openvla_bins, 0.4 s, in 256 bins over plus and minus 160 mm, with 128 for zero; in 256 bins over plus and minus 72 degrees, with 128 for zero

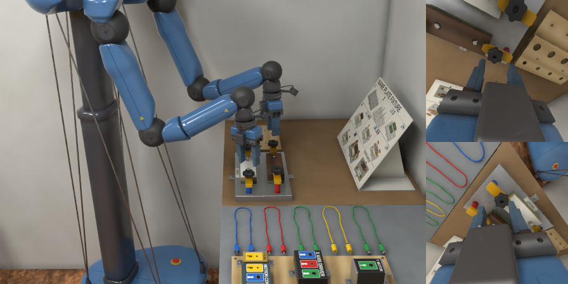R 121 60 1765, 11 90 43, -79 -18 59, 47. L 224 -46 1958, 8 91 41, -19 -39 90, 47. Base. Camera 964, -3 -90 -44

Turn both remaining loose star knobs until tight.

128 116 95 126 132 119 127 129 99 141 124 132 120 127 128 128 128
